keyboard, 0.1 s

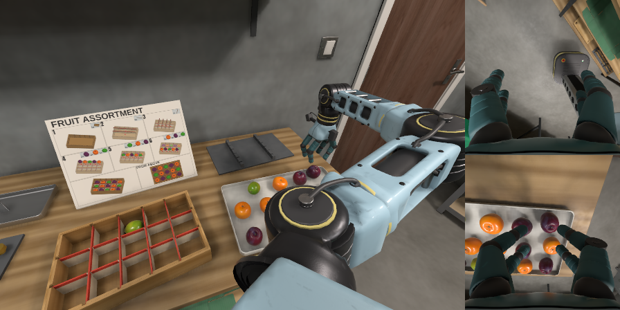R 300 437 564, 0 100 -1, 94 0 34, 44, tips 19 -30 131, 19 30 131, -19 30 131, -19 -30 131. L -417 259 -302, 0 100 0, 46 0 89, 112, tips 19 66 131, 19 -66 131, -19 -66 131, -19 66 131. Base. Head -62 38. Camera 557, 0 61 79, 100 0 0

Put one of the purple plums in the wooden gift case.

R> d1 f1
